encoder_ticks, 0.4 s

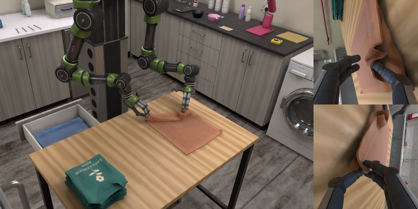R joints -33 -32 130 -1 -82 8, 358 -60 869, 75 36 -56, 52 22 83, 0, tips 0 -6 143, 12 3 146, -12 2 145. L joints 10 -13 118 18 -95 -60, 460 147 881, 52 -69 -51, -30 40 -86, 24, tips 0 21 145, 12 -20 147, -12 -20 147. Torso joints 637. Base. Camera 1386 -947 1851, -61 57 -56, 66 75 5
1677,1680,3531,2041,1117,2137,0,0,-6,143,12,3,146,-12,2,145,2166,1895,3391,2248,963,1360,24,0,21,145,12,-20,147,-12,-20,147,637,0,0,2048

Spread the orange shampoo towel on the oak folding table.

1676,1680,3531,2041,1116,2138,0,0,21,126,12,-20,132,-12,-18,133,2166,1893,3390,2249,966,1361,14,0,16,145,12,-14,147,-12,-14,147,637,0,0,2048
